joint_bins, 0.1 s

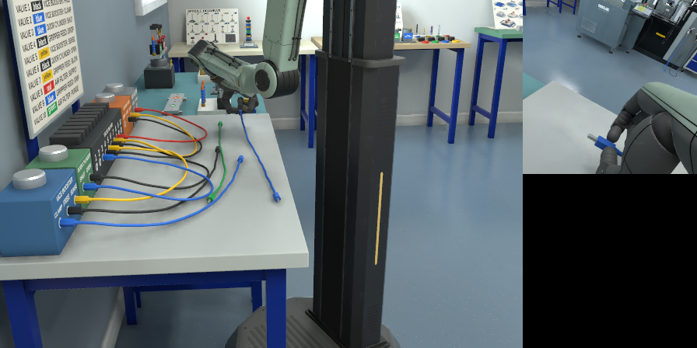R joints 77 4 98 -40 -107 117, 30 -428 893, -9 -25 -97, -94 34 0, 1, tips 23 40 128, 25 67 130, 8 53 80, -13 49 72. Torso joints 768. Base. Camera 803 1235 1357, -42 -84 -35, -89 46 -1

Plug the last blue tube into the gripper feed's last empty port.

128 128 128 128 128 128 0 128 128 129 128 128 128 128 128 128 128 128 128 128 128 128 128
